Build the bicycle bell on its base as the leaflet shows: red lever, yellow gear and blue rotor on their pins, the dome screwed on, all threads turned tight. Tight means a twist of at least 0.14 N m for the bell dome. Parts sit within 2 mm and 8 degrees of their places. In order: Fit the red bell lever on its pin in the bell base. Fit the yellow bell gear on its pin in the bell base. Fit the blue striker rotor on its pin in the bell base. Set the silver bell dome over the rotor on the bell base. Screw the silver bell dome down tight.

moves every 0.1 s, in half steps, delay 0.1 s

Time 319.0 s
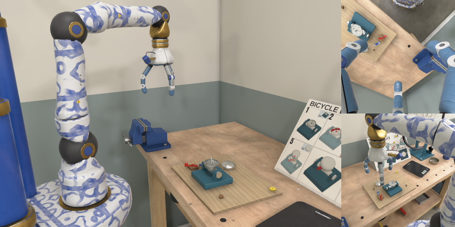C515 R491545508500600500456501590106t500436647i551530647m449530647e431490455

R513540499500536500500t500508500i490494500m510494500
R515544497500536500500t500508500i490494498m510494498
R515546497500536500500t500508500i490494494m510494494
R514546496502536499500t500508500i490494490m510494490
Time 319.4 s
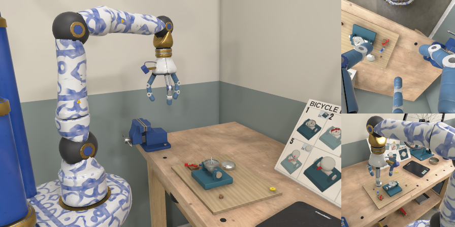C515 R494554508500600499482501598080t500446647i539522646m461522646e433490456

R514546496502536499500t500508500i489494488m511494488
R512546497500534500500t500511495i490494492m510494492
R513546499500536500500t500512491i491495496m509495496
R515546497500536500500t500511488i492495499m508495499
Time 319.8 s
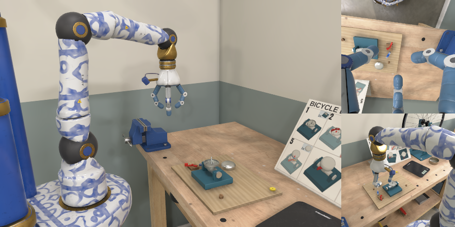C515 R497563507500600500505500600054t500456646i527515634m473515634e434490457

R514546496500536500500t500512490i495497499m505497499
R514546496499536498500t500509495i495497500m505497500
R515546497499536498500t500507498i495498500m505498500
R515546497502536499500t500505500
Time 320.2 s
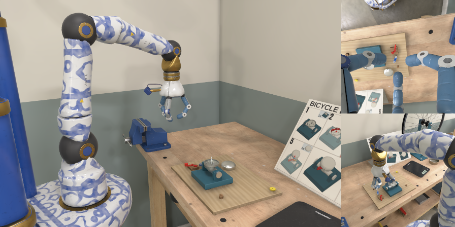C515 R500573507500600499532501595032t500471633i519511633m481511633e437491460

R515546497502536499500t500505500i498499500m502499500
R512544497500534500500t500507500
R512546497500536500500
R514546496500536500500t500501499i498498498m502498498
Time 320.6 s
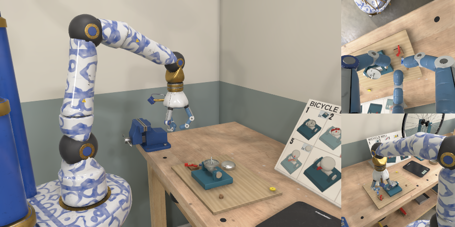C515 R503583506500600500555500583023t500478633i516509633m484509633e441492463

R515546497500536500500t500502498i494496496m506496496
R515546497502536499500t500501500i501500500m499500500
R514546496501536497500i502501502m498501502
R512544497499536498500i503502502m497502502
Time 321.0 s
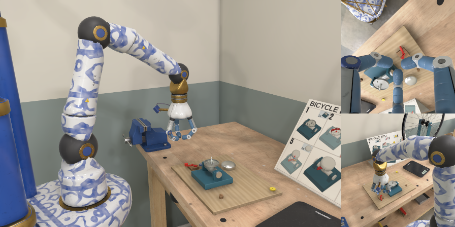C515 R506593506500600500576500565015t500482631i513507631m488507631e446493467

R513540499500536500500
R513538499500534500500
R509534496500534500500
R508530497502536499500
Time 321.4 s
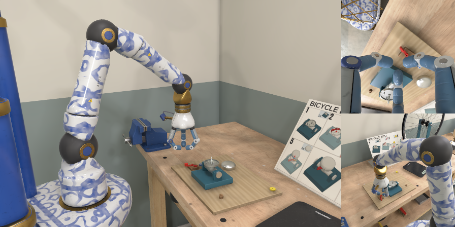C515 R509603505500600500591500540020t500482632i515509633m485509633e452496472

R506524498502536499500
R506520498500534500500
R506516498500528500500
R504512500500520500500
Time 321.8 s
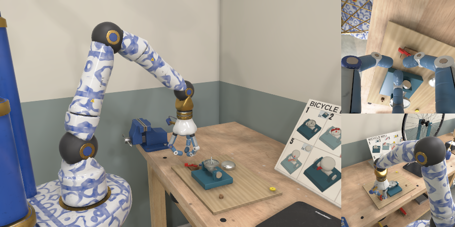C515 R511608505500600500599501516020t500482632i515509633m485509633e454497475

R502506499499512498500
hold
R500500500500500500500
hold
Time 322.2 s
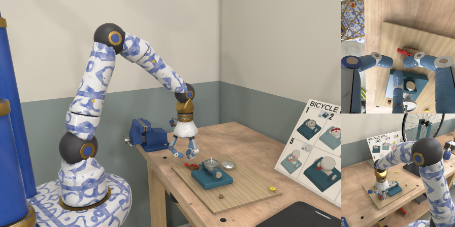C515 R511610505500600500600500508020t500482632i515509633m485509633e454497475

hold
R503498493500498500500
R507494486
R507494481500498500500
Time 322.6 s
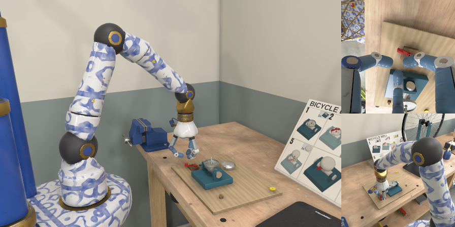C515 R511610504500600500600500509020t500482632i515509633m485509633e454497475

R506494484
R503496491500498500500
R502498496
hold
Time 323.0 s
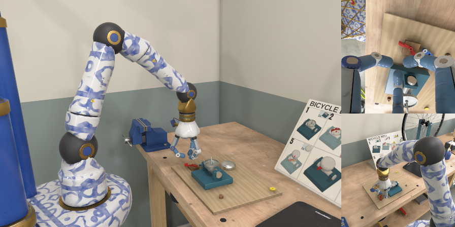C515 R513608501500600500599500510020t500482632i515509633m485509633e454497474

hold
R495506510
R489514519
R488524522
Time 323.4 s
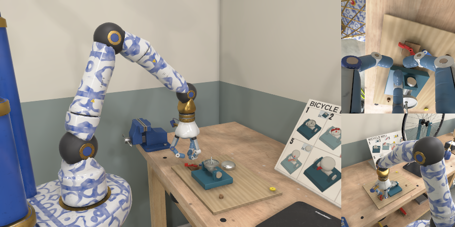C515 R512610503500600500599500510020t500482632i515509633m485509633e455497475

R489530519
R491532515
R494530509
R497528502
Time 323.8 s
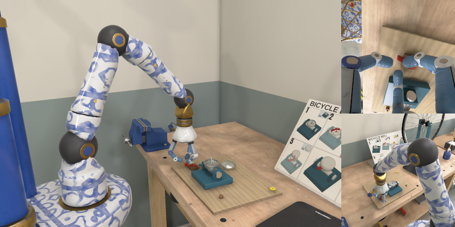C515 R510616506500600500599500510020t500482632i515509633m485509633e456499478

R500522500
R500516500
R500512500
R500506500
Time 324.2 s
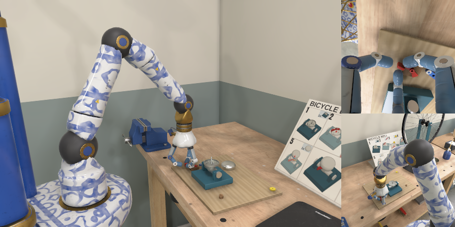C515 R510620506500600500599500510020t500482632i515509633m485509633e459501480

hold
hold
Rt500505500i496498500m504498500
hold
Rt500505500i496498500m504497500
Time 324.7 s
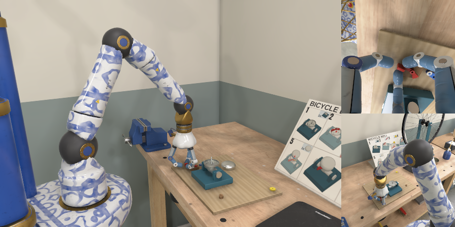C515 R510621507500600500599500510016t500484633i514508633m486508633e459501480

Rt500504500i496497500m504497500
Rt500504500i496497500m504497500
Rt500504500i495497500m505498500
Rt500504500i499500499m501500499
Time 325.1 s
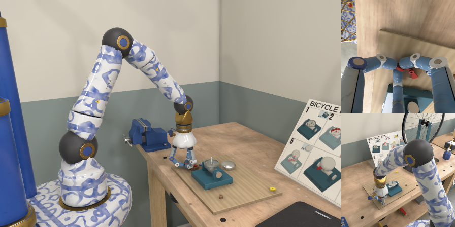C515 R510621507500600500599500510005t500490633i510505634m490505634e459501480

Rt500501499i497499498m503499498
Rt500501498i496498496m504498496
Ri496498497m504498497
R500498500
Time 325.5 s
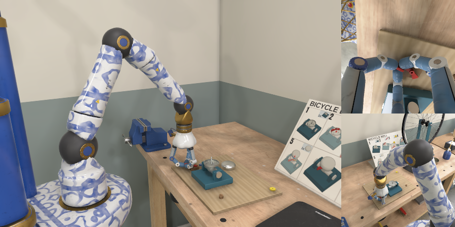C515 R510621507500600500599500510005t500491632i510505633m490505633e459501480

R500492500i496499498m504499498
R500486500
R500480500
R500476500
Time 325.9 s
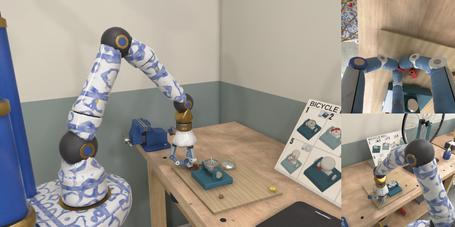C515 R510618506500600500599500510004t500491632i510505633m490504633e458500479

R500472500
R500476500
hold
Ri496500498
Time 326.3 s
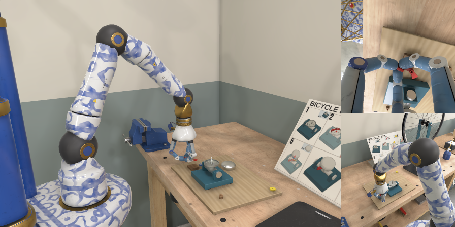C515 R510614506500600500599500510004t500491632i510505633m490504633e456499477

R500500500
hold
R500490500
R501474497501500502500
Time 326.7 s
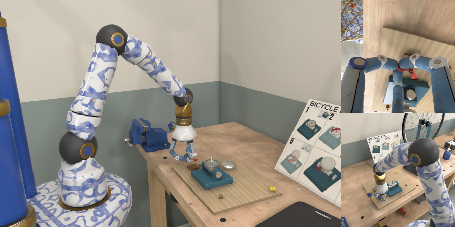C515 R510614506500600500599500510005t500491632i510505633m490505633e456499477

R505454490
R509436477502500503500
R519440456502500506500
R531462427502500506500
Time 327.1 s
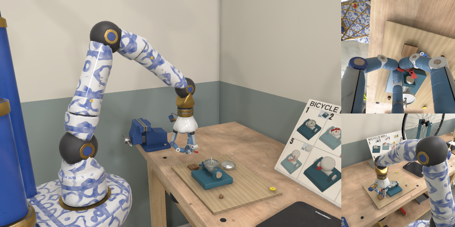C515 R512602501498600501599502510005t500491632i510505633m490505633e452495471

R538486416500500504500
R535504418500500504500t500500501m505500497
R525520439500500504500
R514530467
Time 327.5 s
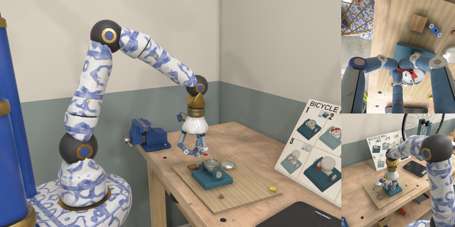C515 R518601486494600502599505510005t500491632i510505633m490505633e454495467

R505526490t500500499
R501514497500500500500
hold
Rt500501499i496498498m504498498
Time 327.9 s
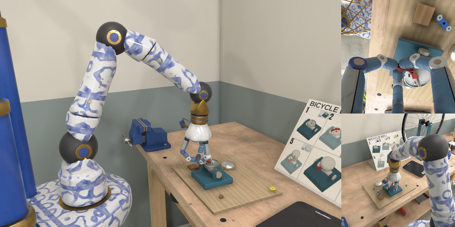C515 R519605484493600503599506511005t500490632i510505633m490505633e458497468

R500498500
Ri496499498
Rm504499498
hold
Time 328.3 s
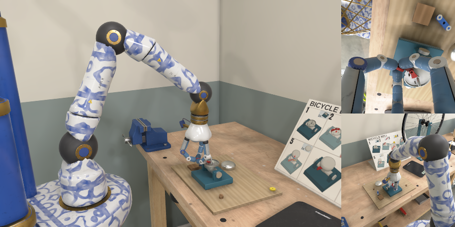C515 R519605484494600503599506511005t500490632i510504633m490504633e458497468

R500498500
hold
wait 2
R497494499
R495490496499498498500
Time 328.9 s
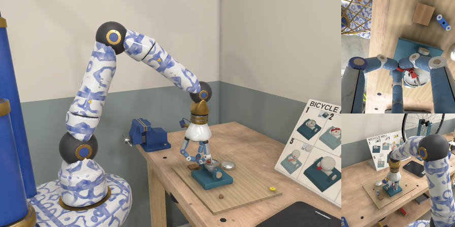C515 R519605484494600503599506511005t500490632i510504633m490504633e458497468

R495488492
R496490491498498497500
R501494487498496497500
R505500485498496497500
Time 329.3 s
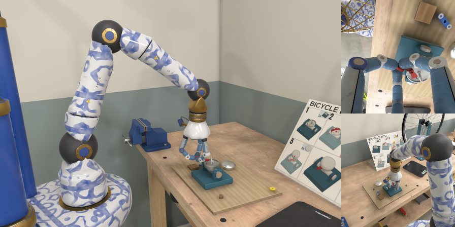C515 R518603482496600502599504512005t500490632i510504633m490504633e455496466

R510502489498498497500
R511500495
R507500500
R503500501t500501500
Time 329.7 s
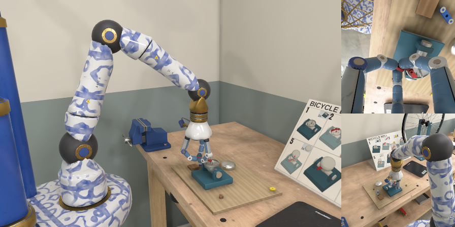C515 R520603480497600501599502514005t500490632i510504633m490504633e455496466

hold
hold
R501502502498500504500m505500497
R501504502497502507500
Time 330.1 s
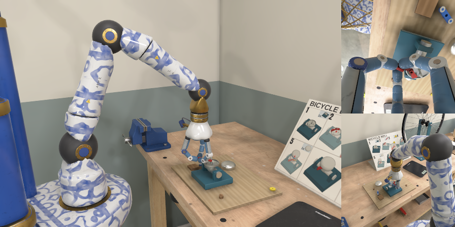C515 R520603480497600500599503514005t500490632i510504633m490504633e456496466

R501504502
R500504500
R500506500
R500506500
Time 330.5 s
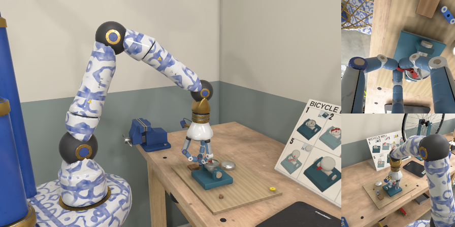C515 R520604480495600499599506513005t500491632i510504633m490505633e457497468

R500506500
R500508500
R500508500
R500508500
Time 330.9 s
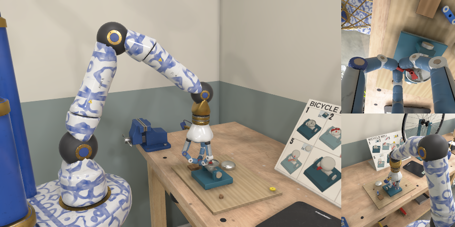C515 R521605480494600499599506513005t500491632i510505633m490505633e458497468

hold
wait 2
Ri498500499m502500499
Rt500499500i499500500m501500500
Ri501500500m499500500
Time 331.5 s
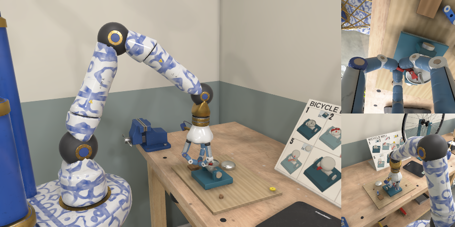C515 R521606480495600499599506513005t500491632i510505633m490505633e459497468

Rt500498500i502501500m498501500
Rt500497500i503501500m498502500
Rt500497500i503502500m497502500
Rt500497500m497502500
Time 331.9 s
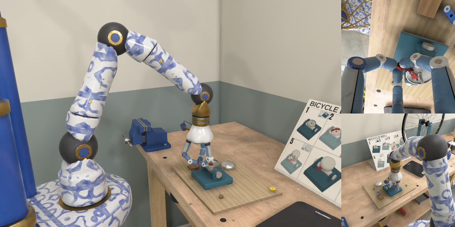C515 R521606480495600499599506513009t500488632i512505633m489506633e459497468

Ri501502499
Rt500498500m499501499
hold
R500490500
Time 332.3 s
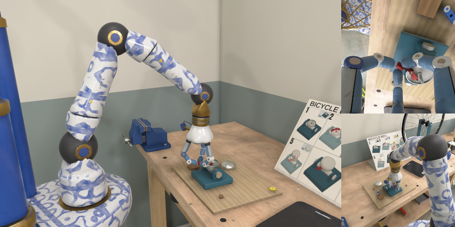C515 R521606480495600499599506513015t500485632i513507632m486507633e459497468

R500472500
R511460495500506500500t500495500i504503500m496503500
R531458489498520501500
R554470484497538499500
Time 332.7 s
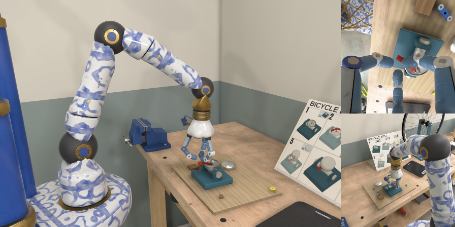C515 R522600480495600499599505509020t500482632i515509632m484509632e457496467

R570486479496556498500
R578496473496566498500
R582500473498568497500
R582500473498568497500
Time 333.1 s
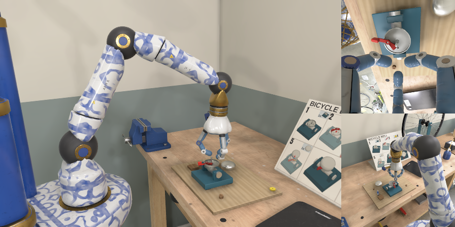C515 R537597475495600499595505468025t500480632i517510632m482510632e465500470

R582500473498568497500
R582504473498568497500
R582506473497568495500
R578516473497568495500
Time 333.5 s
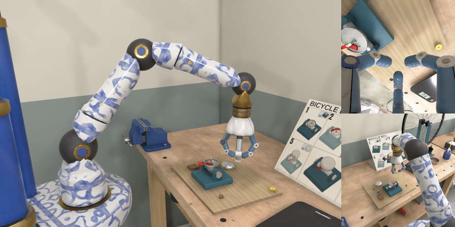C515 R554597469496600500567503426025t500479632i517510632m482510632e478510473

R575530475500570496500
R569544477500568496500
R558554479500568496500
R550554482500568496500
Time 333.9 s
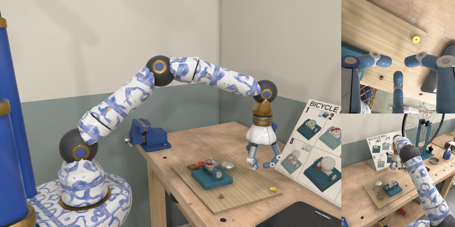C515 R571606464498600500516500401025t500479632i517510632m482510632e494526473

R543548486500568496500
R534540490500562496500
R523530492501548497500
R513518494501530497500
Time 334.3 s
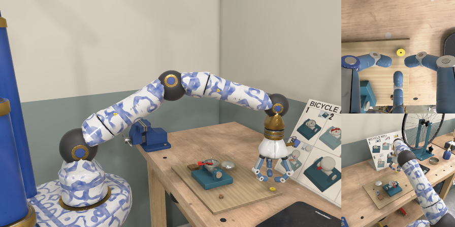C515 R579614461499600500472500404025t500479632i517510632m482510632e500536473

R506506498499512498500
hold
R500500500
hold
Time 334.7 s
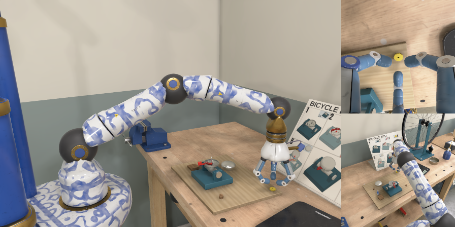C515 R579615461500600500467500406025t500479632i517510632m482510632e501537473

R498506501
R497518499
R499524498
R499524498
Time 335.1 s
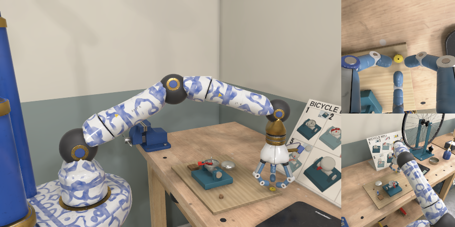C515 R579619461500600500467500405025t500479632i517510632m482510632e501538473

R500520500
R500514500
R500508500
hold
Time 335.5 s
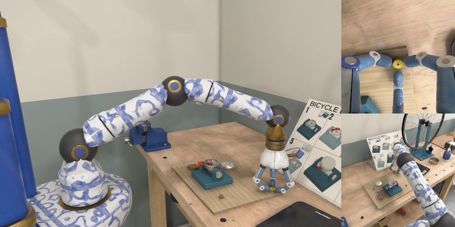C515 R579622461500600500467500405025t500479632i517510632m482510632e502539473

hold
Rt500503500i498498500m502499500
Rt500505500i496497500m504498500
Rt500505500m504498500
Rt500504500i496498500m504497500
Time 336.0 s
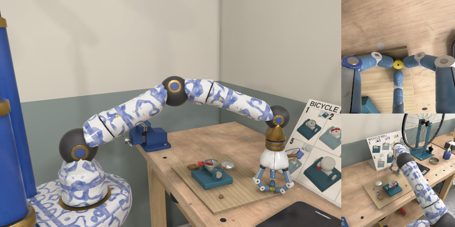C515 R579622461500600500467500405017t500484632i515508632m485509632e502539473

Rt500504500i496498500m504497500
Rt500504500i496498500m504497500
Rt500498500i501500500m504498500
Rt500501498i497498497m502499498
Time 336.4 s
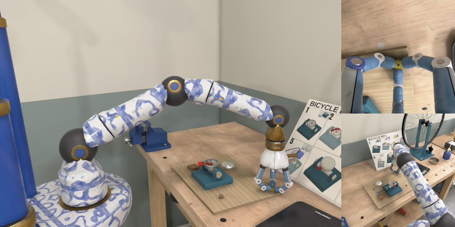C515 R579622461500600500467500405012t500486633i513508634m488507633e502539473

Rt500503497i494497495m504498496
R500502500t500503498i495498497m503499497
Rt500502499i497498498m502499498
R500496500
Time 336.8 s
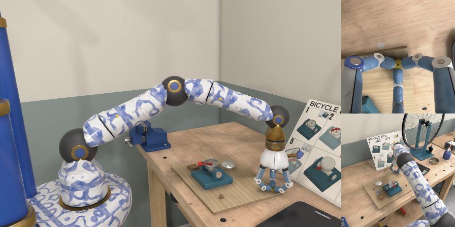C515 R579622461500600500467500405012t500486632i512507632m488506632e502539473

R500490500i496497498m503498498
R500482500t500503499
R500478500t500502499i497498499m502499499
R500474500
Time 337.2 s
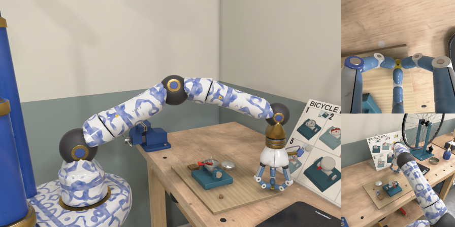C515 R579619461500600500467500405012t500486632i512507632m488506632e501538473

R500472500i497498498
R500480500
hold
hold
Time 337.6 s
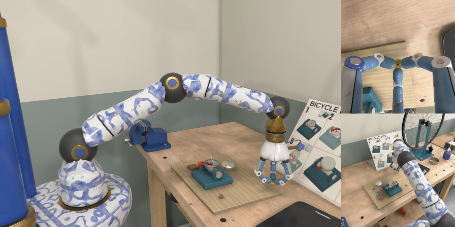C515 R579615461500600500467500405012t500486632i512507633m488506632e500536473

hold
hold
hold
R500502500
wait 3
R491488504500486500500
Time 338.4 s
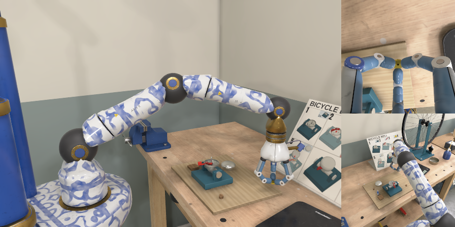C515 R579615461500600500467500405012t500486632i512507633m488506632e501537473

R481476508501468502500
R472460511501448502500
R464450514501434502500
R453442519501426502500t500503498i496497497
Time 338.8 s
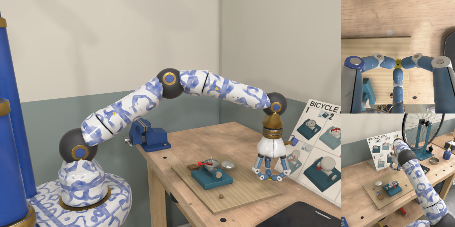C515 R575609463499600500495500400012t500486632i512507633m488506632e495528473

R443438523499426503500m503499499
R432448527499426503500
R424462530502426503500t500504498
R418478532502426503500
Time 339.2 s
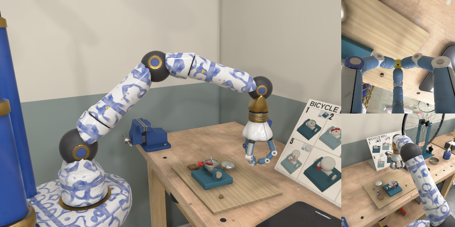C515 R564599467499600500542500409012t500486632i512507633m488507632e486517474

R415490534500426504500
R415496534500426504500
R417500534503426505500
R427506531503426505500
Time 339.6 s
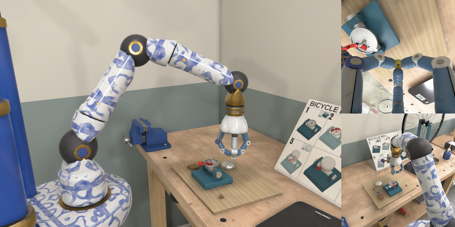C515 R544596475497600500587502450012t500486632i512507633m488507633e469503471

R441514524502428503500
R464522514502442503500
R483524506502460503500
R496516500502478503500
